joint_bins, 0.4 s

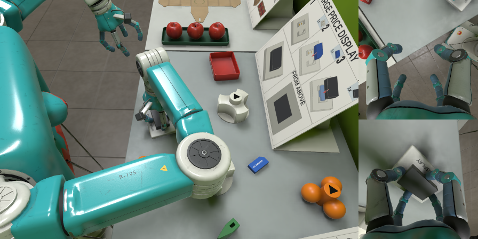R joints 85 30 -72 103 86 -90 8, 396 -37 26, 0 0 -100, 15 99 0, 68, tips 0 -40 122, 27 0 122, 0 41 122, -28 0 123. L joints 79 61 -47 132 -92 98 -22, 390 182 157, 31 -9 -95, -31 -95 0, 80, tips 0 46 124, 46 0 123, 0 -46 123, -46 0 123. Torso joints 376. Camera 236 -492 667, 26 53 -81, 89 -46 -1

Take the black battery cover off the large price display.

128 128 128 128 128 128 128 162 128 124 128 141 128 129 128 132 128 115 128 128 128 128 128 128 128 128 128 161 128 128 128 128 128 128 128 128 128 128 128 128 128
